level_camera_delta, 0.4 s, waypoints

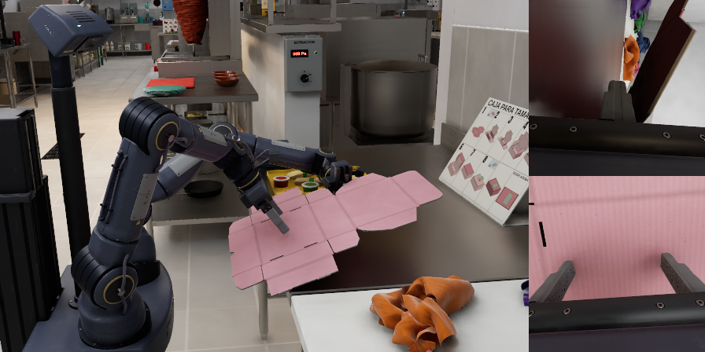R 29 522 1377, 58 82 6, 11 0 -99, 109. L 234 511 1495, 30 20 -93, 2 -98 -20, 0. Base. Camera 1366, -1 28 96, 100 2 0

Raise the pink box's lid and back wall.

R523528505501500495500 L500500500500500500501 B500500500
